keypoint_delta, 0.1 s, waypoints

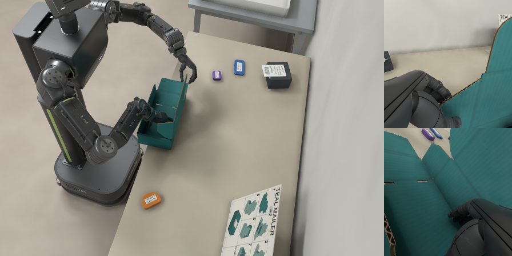R -63 1544 1001, 0 100 0, 97 0 23, 81, tips 12 -10 103, 18 88 105, 3 89 105, -11 90 102, -24 88 86. L 53 1397 1150, -15 76 -63, -98 -6 17, 21, tips 12 -23 104, 17 -56 105, 3 -57 106, -10 -57 102, -23 -59 92. Base. Camera 2373, 5 84 54, 100 -6 0

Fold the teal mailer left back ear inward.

R498521499505501501496500499t500500500i500501500r500501500l500500500 L498500498t500500500i500500500m500500500r500499500l500500500 B500499500
